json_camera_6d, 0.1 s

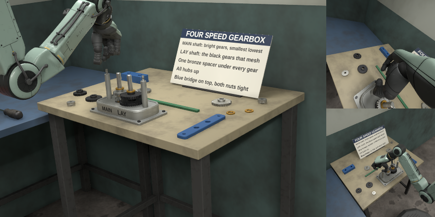R -204 -152 1560, -7 94 34, 23 -32 92, 17, tips 22 31 129, 23 81 130, 8 53 89, -13 49 79. Base. Camera 494, -6 -95 -32
{"arm": {"position": [-0.204, -0.152, 1.560], "rotation": [-0.972, -0.140, 0.191, 0.227, -0.321, 0.920], "gripper": 0.017, "thumb": [0.022, 0.031, 0.129], "index": [0.023, 0.081, 0.130], "middle": [0.008, 0.053, 0.089], "ring": [-0.013, 0.049, 0.079]}, "base": [0.000, 0.000, 0.000]}

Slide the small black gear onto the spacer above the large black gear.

{"arm": {"position": [-0.228, -0.127, 1.598], "rotation": [-0.972, -0.139, 0.190, 0.226, -0.328, 0.917], "gripper": 0.016, "thumb": [0.022, 0.031, 0.129], "index": [0.023, 0.081, 0.130], "middle": [0.008, 0.053, 0.089], "ring": [-0.013, 0.049, 0.079]}, "base": [0.000, 0.000, 0.000]}
